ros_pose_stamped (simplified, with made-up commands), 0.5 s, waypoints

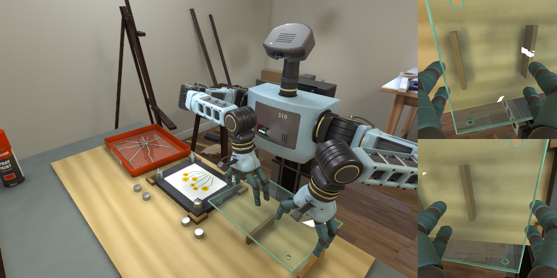R 407 124 125, 2 20 -98, -6 -98 -20, 100, tips 18 -57 131, 19 59 131, -19 59 131, -19 -57 131. L 417 306 127, -1 -20 -98, -6 -98 20, 99, tips 19 57 131, 19 -58 130, -19 -59 131, -19 57 131. Base. Camera 871 495 613, -58 -67 -47, -75 66 -2
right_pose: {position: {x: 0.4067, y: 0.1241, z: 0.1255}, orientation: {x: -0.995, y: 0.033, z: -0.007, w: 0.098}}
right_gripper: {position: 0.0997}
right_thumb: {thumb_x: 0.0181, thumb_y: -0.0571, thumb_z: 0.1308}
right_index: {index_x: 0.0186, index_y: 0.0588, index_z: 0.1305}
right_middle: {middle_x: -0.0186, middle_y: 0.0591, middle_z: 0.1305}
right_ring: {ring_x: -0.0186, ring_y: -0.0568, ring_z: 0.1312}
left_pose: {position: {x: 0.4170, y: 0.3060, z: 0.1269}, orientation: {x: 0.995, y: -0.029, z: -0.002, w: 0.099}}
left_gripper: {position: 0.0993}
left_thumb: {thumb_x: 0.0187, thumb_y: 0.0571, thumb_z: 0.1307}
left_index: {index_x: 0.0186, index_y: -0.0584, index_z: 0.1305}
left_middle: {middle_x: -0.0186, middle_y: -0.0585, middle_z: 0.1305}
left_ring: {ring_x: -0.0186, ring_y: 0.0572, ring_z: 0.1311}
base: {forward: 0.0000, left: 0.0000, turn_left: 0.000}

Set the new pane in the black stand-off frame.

right_pose: {position: {x: 0.4100, y: -0.0077, z: 0.1241}, orientation: {x: -0.994, y: 0.019, z: -0.003, w: 0.104}}
right_gripper: {position: 0.0846}
right_thumb: {thumb_x: 0.0181, thumb_y: -0.0571, thumb_z: 0.1309}
right_index: {index_x: 0.0186, index_y: 0.0399, index_z: 0.1336}
right_middle: {middle_x: -0.0186, middle_y: 0.0381, middle_z: 0.1335}
right_ring: {ring_x: -0.0186, ring_y: -0.0563, ring_z: 0.1314}
left_pose: {position: {x: 0.4143, y: 0.1660, z: 0.1285}, orientation: {x: 0.994, y: -0.017, z: 0.001, w: 0.105}}
left_gripper: {position: 0.0844}
left_index: {index_x: 0.0186, index_y: -0.0410, index_z: 0.1335}
left_middle: {middle_x: -0.0186, middle_y: -0.0396, middle_z: 0.1327}
left_ring: {ring_x: -0.0186, ring_y: 0.0575, ring_z: 0.1310}
base: {forward: 0.0000, left: -0.0001, turn_left: 0.000}
